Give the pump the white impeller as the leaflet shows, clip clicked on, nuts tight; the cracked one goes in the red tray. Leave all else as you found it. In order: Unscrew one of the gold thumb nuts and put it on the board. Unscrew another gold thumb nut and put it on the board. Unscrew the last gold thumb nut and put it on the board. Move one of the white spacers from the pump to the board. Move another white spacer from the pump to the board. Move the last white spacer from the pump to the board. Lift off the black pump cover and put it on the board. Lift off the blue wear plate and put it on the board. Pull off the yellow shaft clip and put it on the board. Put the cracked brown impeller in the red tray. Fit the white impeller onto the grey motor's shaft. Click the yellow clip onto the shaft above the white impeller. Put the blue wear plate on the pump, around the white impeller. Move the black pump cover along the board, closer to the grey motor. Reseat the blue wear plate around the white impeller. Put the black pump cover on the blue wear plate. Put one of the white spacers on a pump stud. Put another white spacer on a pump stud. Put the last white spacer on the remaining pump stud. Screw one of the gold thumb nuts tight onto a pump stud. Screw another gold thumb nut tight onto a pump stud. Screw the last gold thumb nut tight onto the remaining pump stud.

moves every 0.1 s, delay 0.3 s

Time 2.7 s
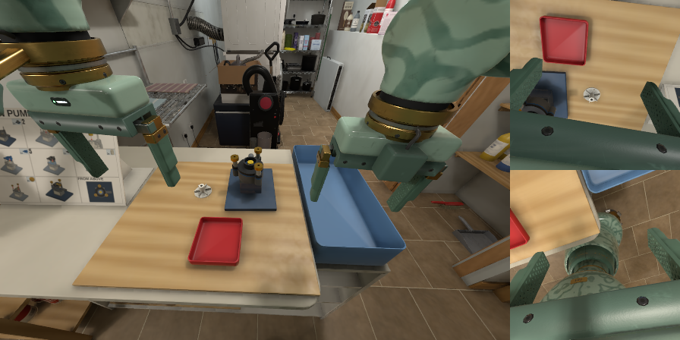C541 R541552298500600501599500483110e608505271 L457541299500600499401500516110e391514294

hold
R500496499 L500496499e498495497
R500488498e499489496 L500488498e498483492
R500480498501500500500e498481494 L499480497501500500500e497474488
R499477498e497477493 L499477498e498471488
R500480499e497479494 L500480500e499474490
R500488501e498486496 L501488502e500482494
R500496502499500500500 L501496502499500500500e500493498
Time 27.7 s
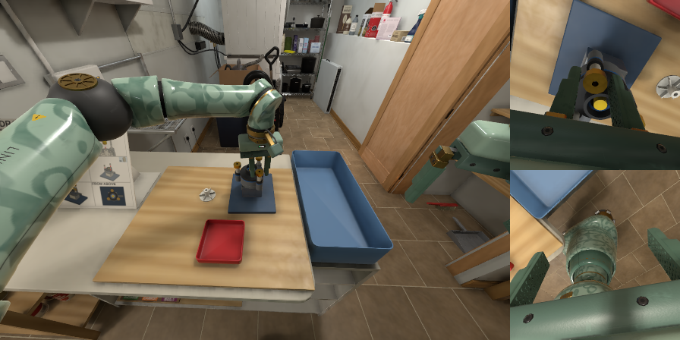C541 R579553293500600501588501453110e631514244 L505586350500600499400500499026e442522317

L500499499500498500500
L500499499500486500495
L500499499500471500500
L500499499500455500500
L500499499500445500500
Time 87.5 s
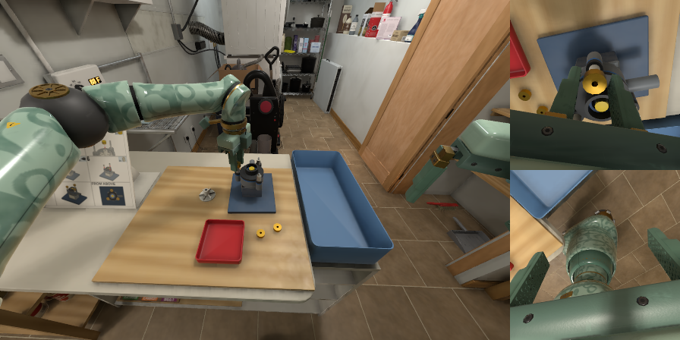C541 R579553293500600500588501453110e631514244 L487585360500600500560500580031e430525316

L499499500500561501500
L499499500500561500500
L499500500500561501500
L500500500499561501500
L501499499499561501500
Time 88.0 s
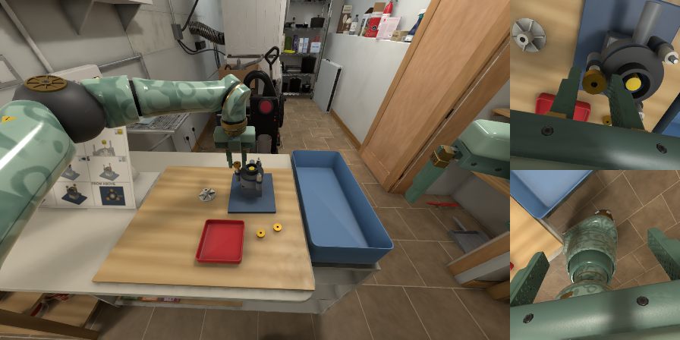C541 R579553293500600500588501453110e631514244 L487585360500600500598500480031e431522316

L500499499499561500500
L500499499500561500500
L499499500500561500500
L500500500500561501500
L500500499500561501500
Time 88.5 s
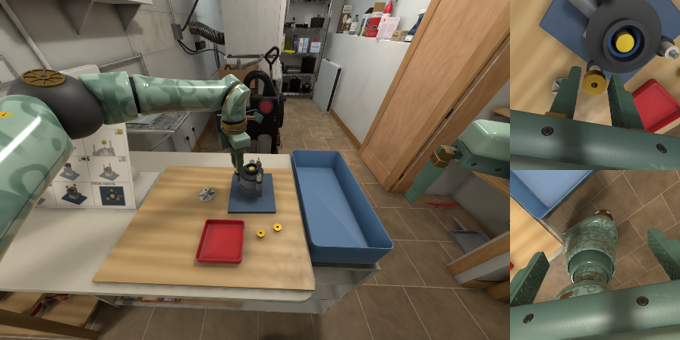C541 R579553293500600500588501453110e631514244 L487585359500600500524500403031e431521316

L500499499499561501500
L499499500499560501500
L500500500499560501500
L500500499500555501500
L500499499500546500487
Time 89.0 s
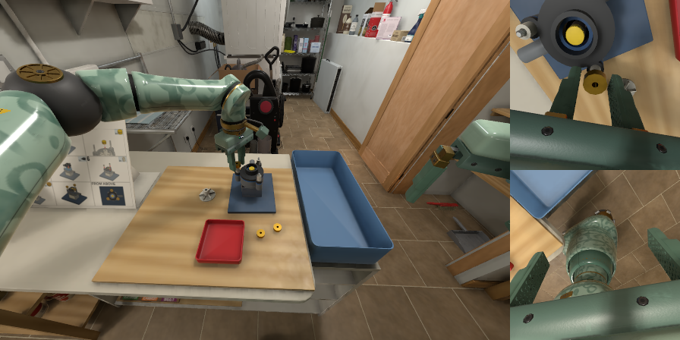C541 R579553293500600500588501453110e631514244 L487585359500600500431500428031e432519315

L499499500500530500500
L500499500500513500500
hold
L500499500500500500495
L500499500500490500500
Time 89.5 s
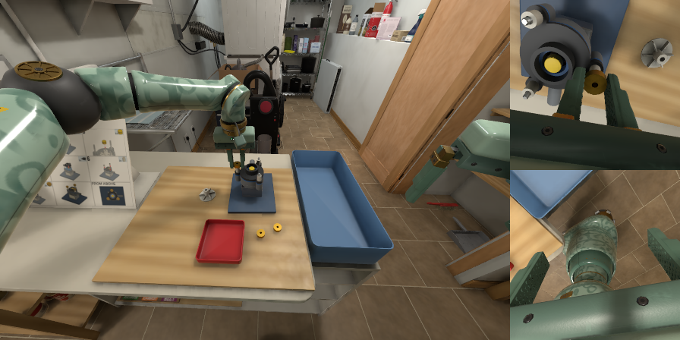C541 R579553293500600501588501453110e631514244 L487586359500600500400500499022e432519315

L500499500500475500500
L500499500500460500500
L500499500500448500500
L500499500501441499500
L500499500501439499500
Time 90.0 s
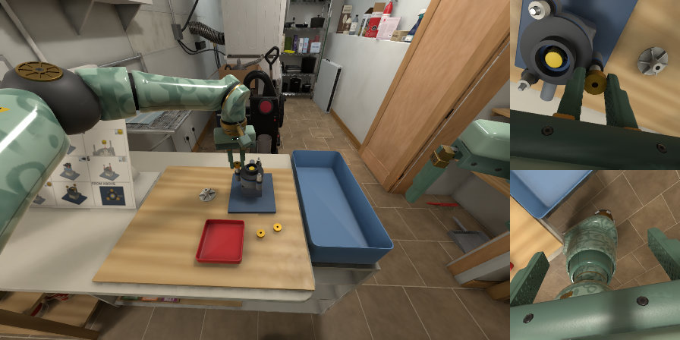C541 R579553293500600501588501453110e631514244 L487586359500600500406500467022e432519315

L500499500501439499500
L500499500501439499500
L500499500501439499500
L500499500501439499500
L500499500502439499500
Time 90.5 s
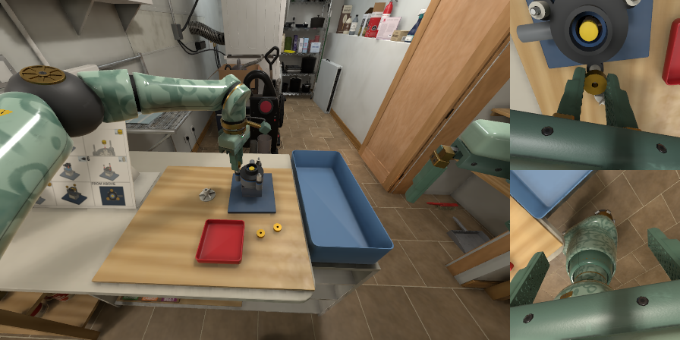C541 R579553293500600500588501453110e631514244 L487585359499600499487499401022e432520315

L500499500502439499500
L500499500501439499500
L500499500501439499500
L500499500501439499500
L500499500501439499500
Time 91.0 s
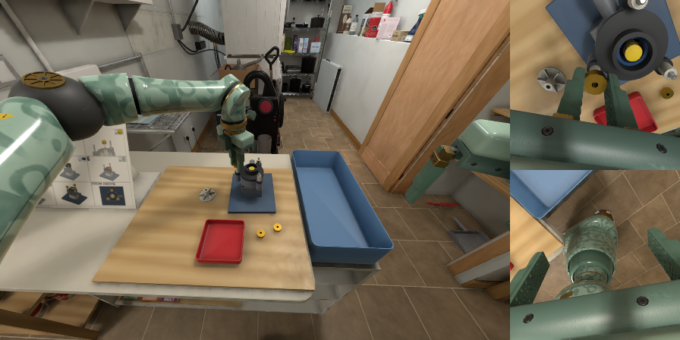C541 R579553293500600500588501453110e631514244 L487585359500600500577500437022e431522316

L500499500501439499500
L500499500501439499500
L500499499501439499500
L500499499500439499500
L500499499500439499500
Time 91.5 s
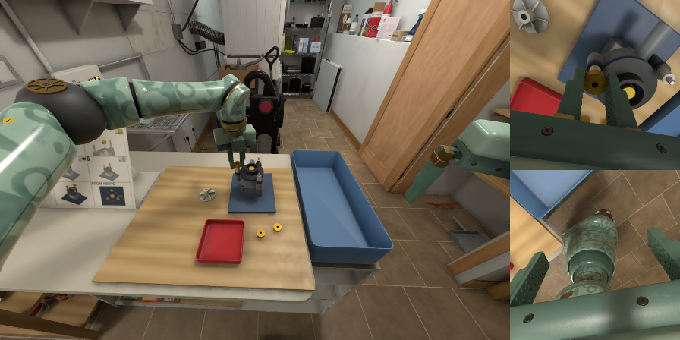C541 R579553293500600500588501453110e631514244 L487585359499600500585501552022e430524316

L501499500501439499500
L501499500501439499500
L501499500501439499500
L500499500501445499500
L500499500501454499500
